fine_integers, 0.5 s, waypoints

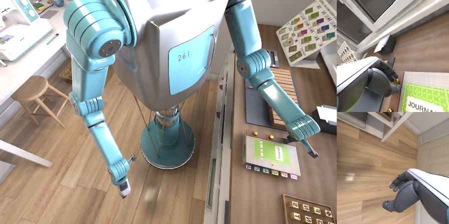R 144 -444 619, -51 -21 -84, 86 -24 -46, 40, tips 15 19 125, 21 74 125, 4 75 126. L 552 237 811, 1 0 -100, -22 -98 0, 18, tips 15 -31 124, 24 -63 125, 7 -64 125. Base. Camera 396 -347 1464, -41 37 -84, 67 74 0
14447,-44363,61925,-21979,-18241,8097,4001,1492,1936,12460,2110,7418,12529,414,7455,12556,55174,23726,81133,-31223,3453,-85,1761,1529,-3086,12426,2370,-6304,12492,653,-6391,12535,0,0,0

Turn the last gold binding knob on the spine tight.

14428,-44396,61914,-21977,-18240,8095,4051,1493,1880,12492,2105,7390,12596,417,7474,12561,55277,23769,81131,-31214,3486,56,0,1532,-3433,12350,2387,-6199,12521,657,-6028,12479,3,-17,-1
